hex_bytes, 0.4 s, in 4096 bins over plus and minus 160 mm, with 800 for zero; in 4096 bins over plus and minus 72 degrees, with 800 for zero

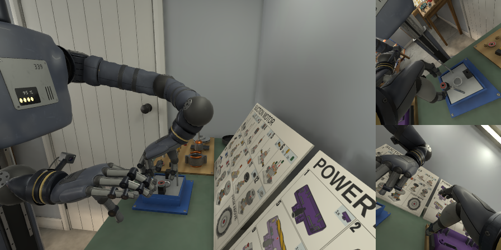R -110 246 313, 77 64 2, 64 -76 -11, 96, tips 15 -12 123, 21 106 124, 4 106 125, -13 107 122, -28 104 102. L -80 285 473, -2 100 2, 99 2 -15, 47, tips 15 -18 125, 23 -77 125, 6 -81 125, -10 -40 66, -21 -39 59. Base. Camera 372, 0 28 96, 100 1 0

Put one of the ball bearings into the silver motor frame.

8008008008008008000008008008008008008008008008008008008008008008008007FF7FB8008008149D68007FF7FB8008138008008357FA800800800800800800800800800
